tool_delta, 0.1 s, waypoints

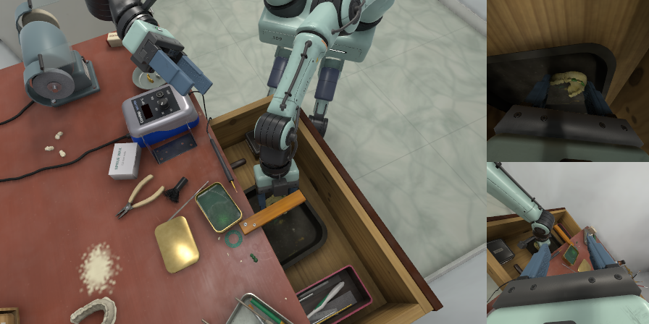R -101 370 335, 69 35 -63, -22 -73 -64, 71. L 56 677 219, 6 93 -35, 98 0 18, 65. Camera 1343, -4 90 44, 100 4 0

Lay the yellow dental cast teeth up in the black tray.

R500500501 L504500510500500500498
